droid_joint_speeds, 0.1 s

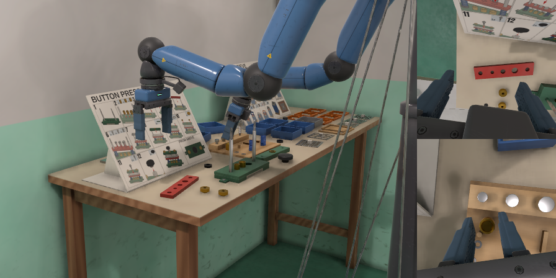R joints -7 17 69 5 -67 166, 603 -134 64, 32 12 -94, 34 -94 0, 36. L joints 14 17 91 0 -108 -15, 520 329 173, 0 0 -100, 0 -100 0, 94. Torso joints 805. Base. Camera -460 1310 502, 60 -76 -25, -78 -62 0

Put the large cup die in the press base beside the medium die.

[-0.01, 0.01, -0.16, 0.01, 0.15, -0.01, 0.62, -0.01, 0.00, 0.01, 0.00, 0.00, 0.00, 0.00, 0.000, 0.000, 0.000, 0.00]
